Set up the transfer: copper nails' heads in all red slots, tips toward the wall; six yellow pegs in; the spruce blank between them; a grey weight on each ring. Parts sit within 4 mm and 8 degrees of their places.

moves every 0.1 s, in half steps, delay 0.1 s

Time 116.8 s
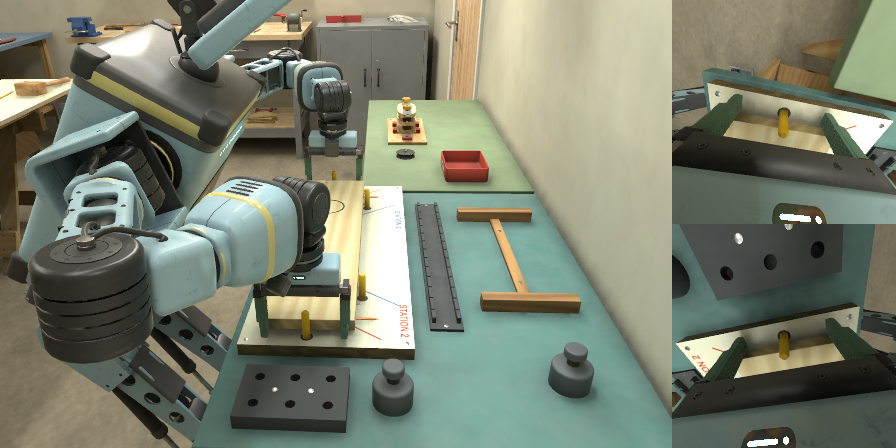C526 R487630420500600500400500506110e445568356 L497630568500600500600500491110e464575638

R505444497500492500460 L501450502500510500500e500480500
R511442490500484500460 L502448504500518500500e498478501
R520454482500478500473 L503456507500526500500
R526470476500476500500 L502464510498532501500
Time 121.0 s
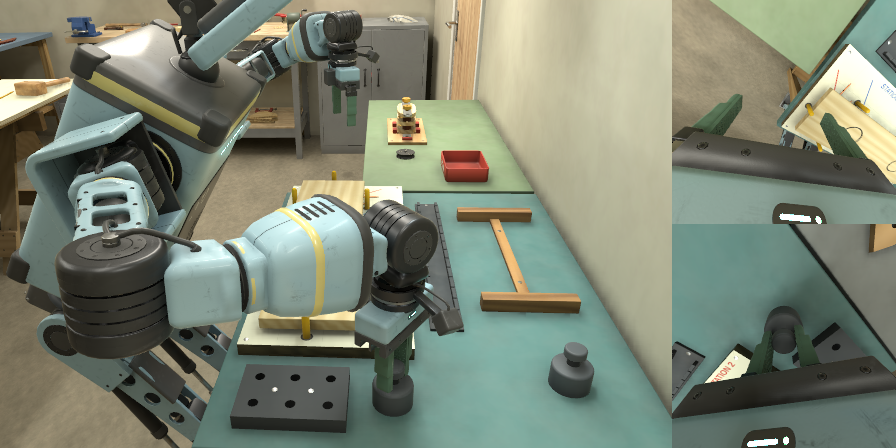C526 R518630393500600500438500422030e450569358 L504596590500600500528499404110e454570642

hold
R500498500
R500494500
R500482500
R500468500
R501446502e499478503
R500422509499498498500
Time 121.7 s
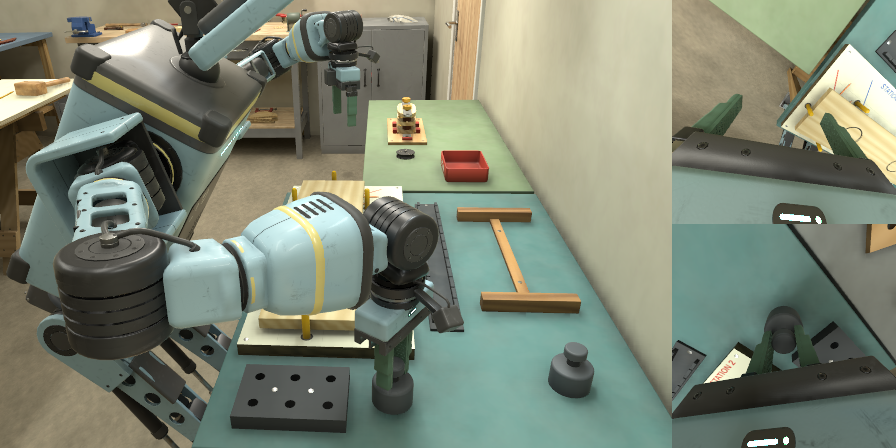C526 R518626393499600500438500422030e450567358 L504596589500600500528500404110e454570642

R497410530499494498500
R492414557500492500500
R486438582500490500500
R481466600500488500500e536472520
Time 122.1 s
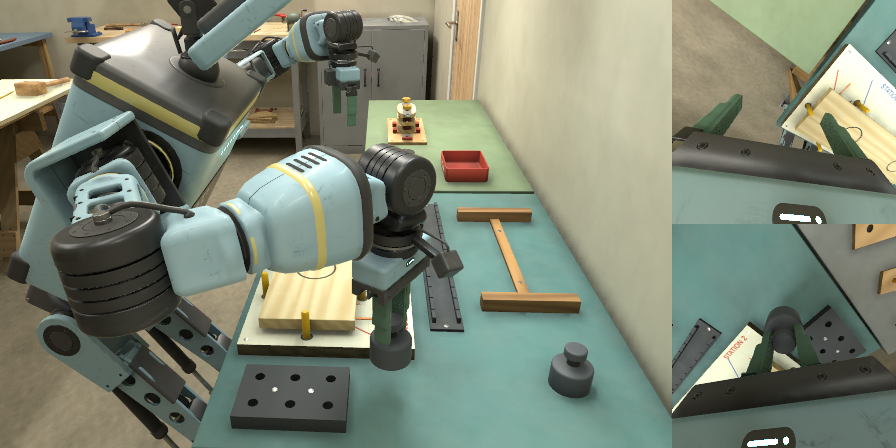C526 R517610401500600500441500419030e454561360 L504596589500600500528500404110e454570642

R480484607500488500500e542474524
R481490609500486500500e554474534
R481494609500486500500e556474538
R481494609502486499500e559476545
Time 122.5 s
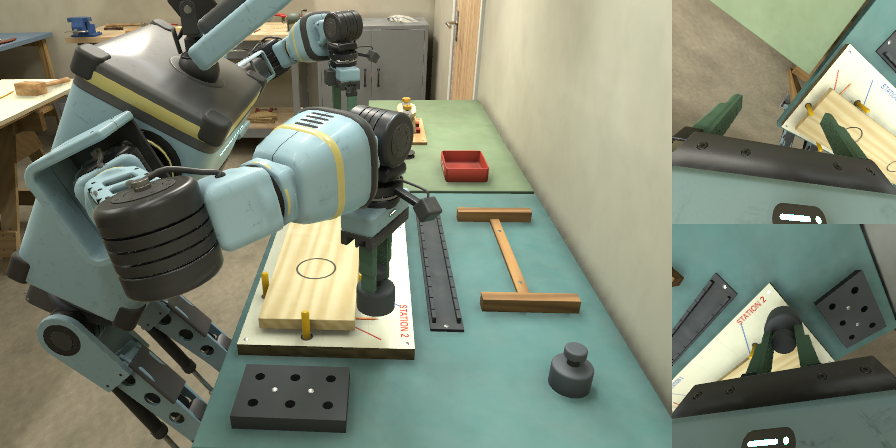C526 R513607424500600499450499413030e465556367 L504596589500600500528500404110e454570642

R481494609500484500500e562474552
R481494609500484500500e564474560
R481494609500484500500e563474568
R481492609500484500500e562476575
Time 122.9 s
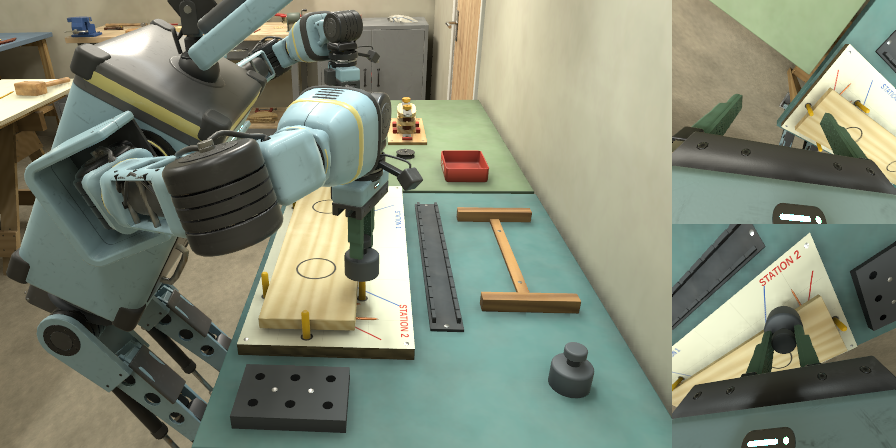C526 R509608448500600500460500408030e479551380 L504596589500600500528500404110e454570642

R481492609502484499500e556474582
R481494609502484499500e553476588
R480494607500484500500e550484591
R480494607500484500500e544486599
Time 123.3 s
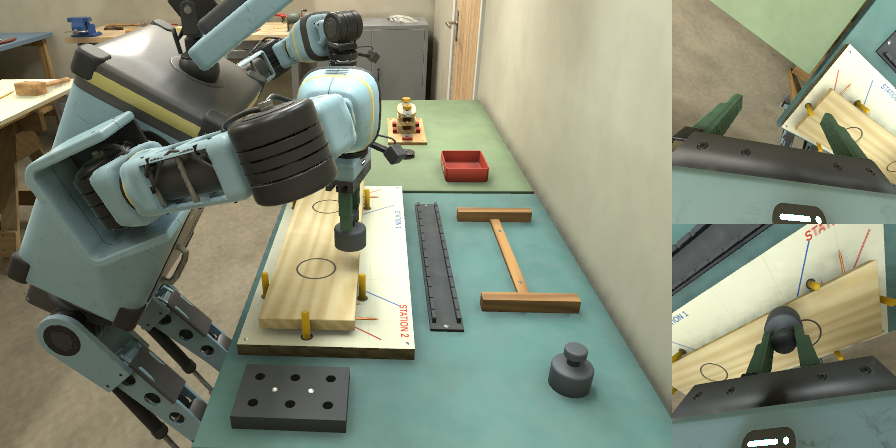C526 R504608472500600500472500404030e491547399 L504596590500600500528500404110e454570642

R481494609500484500500e536484600
R482492608502486499500e529488604
R482492606502486499500e522492602 Le498492501
R482494606500488500500e516496605
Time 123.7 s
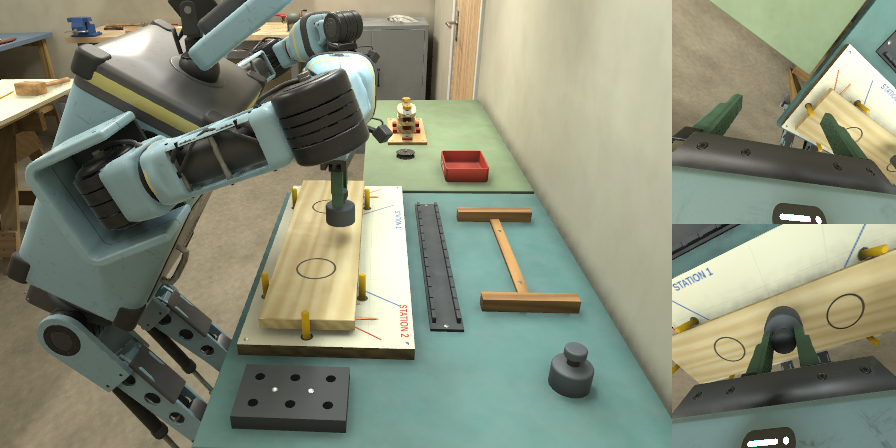C526 R500608495500600500483500401030e498545422 L504596590500600500528500404110e454569642

R481494609500488500500e509498608
R481498604502490499500e503502600
R485502591502492499500e498506589
R489510570500494500500e496508571
